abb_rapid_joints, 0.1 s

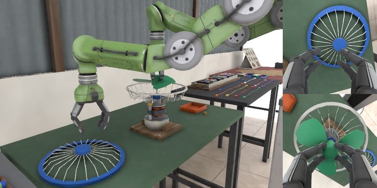R joints -31 -24 79 58 119 149 18, 410 3 1002, 0 0 -100, -67 75 0, 18, tips 20 -15 145, 18 18 145, -18 19 145, -18 -17 145. L joints 21 -22 61 58 139 119 5, 435 332 868, 0 1 -100, 41 91 1, 49, tips 19 33 146, 18 -32 147, -18 -31 146, -18 31 147. Torso joints 798. Base. Camera -148 732 1143, 65 -73 -23, -75 -66 -1
T_ROB_R: MoveAbsJ [-31.1,-24.3,79.5,58.4,119.0,149.2,18.2], vmax, fine, tool0;
T_ROB_R: g_MoveTo 17.5;
T_ROB_R: Set_thumb [19.7,-15.1,144.9];
T_ROB_R: Set_index [18.4,18.5,145.5];
T_ROB_R: Set_middle [-18.4,19.1,145.4];
T_ROB_R: Set_ring [-18.4,-17.5,145.1];
T_ROB_L: MoveAbsJ [20.5,-22.2,61.1,57.8,139.5,118.8,5.2], vmax, fine, tool0;
T_ROB_L: g_MoveTo 48.7;
T_ROB_L: Set_thumb [18.9,32.8,146.3];
T_ROB_L: Set_index [18.4,-31.8,146.6];
T_ROB_L: Set_middle [-18.4,-30.9,146.3];
T_ROB_L: Set_ring [-18.4,30.8,146.7];
Set_torso [798.1];
Set_base [0.0,0.0,0.0];

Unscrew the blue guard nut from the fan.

T_ROB_R: MoveAbsJ [-26.8,-23.2,81.6,55.8,117.3,151.2,16.1], vmax, fine, tool0;
T_ROB_R: g_MoveTo 2.6;
T_ROB_R: Set_thumb [17.9,21.9,120.4];
T_ROB_R: Set_index [19.4,-33.5,104.5];
T_ROB_R: Set_middle [-17.4,-32.9,105.4];
T_ROB_R: Set_ring [-17.4,32.5,106.1];
T_ROB_L: MoveAbsJ [14.1,-26.9,68.8,57.9,136.6,124.1,-16.1], vmax, fine, tool0;
T_ROB_L: g_MoveTo 44.6;
T_ROB_L: Set_thumb [18.9,30.6,146.6];
T_ROB_L: Set_index [18.4,-31.2,146.8];
T_ROB_L: Set_middle [-18.4,-30.7,146.7];
T_ROB_L: Set_ring [-18.4,30.3,146.8];
Set_base [-0.2,0.0,0.0];
